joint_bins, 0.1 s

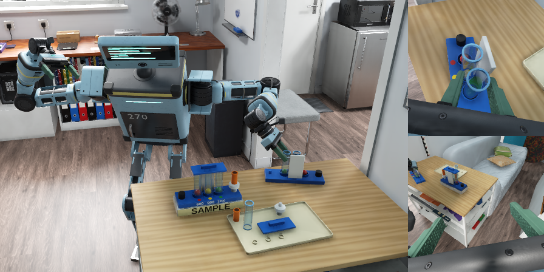R joints 66 76 39 132 -54 84 -3, 305 -296 423, 58 69 -42, 81 -53 25, 110. L joints 122 112 -95 132 -140 87 92, 329 636 110, 25 68 -69, 94 -35 0, 39. Torso joints 334. Base. Camera 1865 409 975, -89 -7 -46, -9 100 1

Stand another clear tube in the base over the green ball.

128 128 128 128 128 128 128 255 128 128 129 129 129 129 128 106 128 128 128 128
